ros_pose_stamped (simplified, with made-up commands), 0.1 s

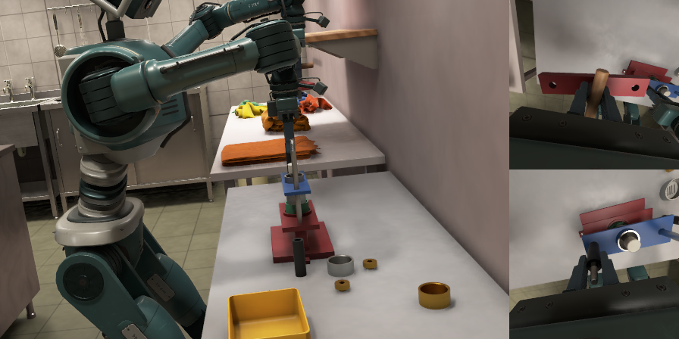R 385 68 221, 0 -1 -100, 0 -100 1, 22. L 433 295 369, -1 0 -100, -1 -100 0, 22. Base. Camera 320 -1335 496, -2 97 -22, 99 -1 -11
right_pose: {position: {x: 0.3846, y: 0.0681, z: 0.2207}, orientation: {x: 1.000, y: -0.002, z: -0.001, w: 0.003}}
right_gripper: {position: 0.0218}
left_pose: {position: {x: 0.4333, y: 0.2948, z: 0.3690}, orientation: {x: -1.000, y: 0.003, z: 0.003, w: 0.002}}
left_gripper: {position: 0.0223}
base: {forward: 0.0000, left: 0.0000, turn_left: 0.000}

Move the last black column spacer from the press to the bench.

right_pose: {position: {x: 0.3846, y: 0.0681, z: 0.2366}, orientation: {x: 1.000, y: -0.002, z: -0.001, w: 0.003}}
right_gripper: {position: 0.0008}
left_pose: {position: {x: 0.4330, y: 0.2949, z: 0.3707}, orientation: {x: -1.000, y: 0.003, z: 0.003, w: 0.002}}
left_gripper: {position: 0.0000}
base: {forward: -0.0001, left: -0.0002, turn_left: 0.000}
